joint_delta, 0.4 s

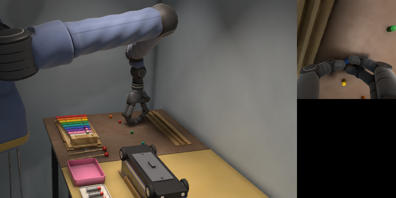R joints 101 14 -124 83 -60 14 -12, 855 -36 4, 0 0 -100, -99 15 0, 3, tips 0 -15 158, 15 13 160, -15 8 160. Torso joints 651. Base. Camera -525 -1239 719, 74 60 -31, 65 -76 6

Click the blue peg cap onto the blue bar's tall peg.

R514501498508498509505498t500503498i500498498m500497499 B500500500
